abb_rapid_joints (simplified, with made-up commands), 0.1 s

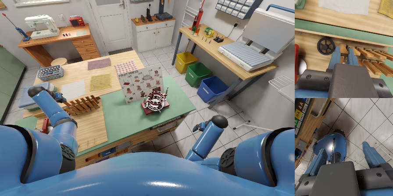R joints 40 -9 121 0 -112 -20, 300 -399 950, 0 0 -100, -34 -94 0, 94. L joints 50 41 62 9 -84 -28, 523 696 1024, 32 14 -94, 38 -93 -1, 21. Torso joints 790. Base. Camera 101 1 1704, 56 1 -83, 1 -100 0
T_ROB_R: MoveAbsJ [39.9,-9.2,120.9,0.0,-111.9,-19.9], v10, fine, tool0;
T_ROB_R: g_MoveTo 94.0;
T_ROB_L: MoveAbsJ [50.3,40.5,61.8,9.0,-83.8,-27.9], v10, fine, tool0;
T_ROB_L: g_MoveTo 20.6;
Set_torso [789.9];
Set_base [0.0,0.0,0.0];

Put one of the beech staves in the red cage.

T_ROB_R: MoveAbsJ [39.9,-9.1,120.9,0.0,-111.9,-19.9], v10, fine, tool0;
T_ROB_L: MoveAbsJ [48.6,40.8,68.3,7.5,-87.6,-26.9], v300, fine, tool0;
T_ROB_L: g_MoveTo 0.0;
Set_base [-0.2,0.1,0.0];
